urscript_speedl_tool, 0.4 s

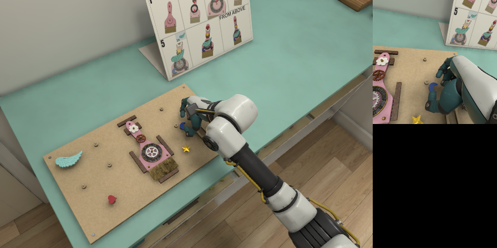R 54 647 432, -36 93 -8, -22 0 98, 20, tips 17 23 107, 17 71 108, 6 43 74, -10 40 66, -22 39 60. Base. Camera 670, 8 83 55, 100 -10 0

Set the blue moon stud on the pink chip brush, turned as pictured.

speedl(in_tool([0.001, 0.001, -0.004, -0.04, 0.17, 0.12]), a=5)
rq_move(203)
set_thumb([0.000, 0.000, 0.000])
set_index([0.000, 0.000, 0.000])
set_middle([0.000, 0.000, 0.000])
set_ring([0.000, 0.000, 0.000])
set_little([0.000, 0.000, 0.000])
set_base([0.000, 0.000, 0.000])
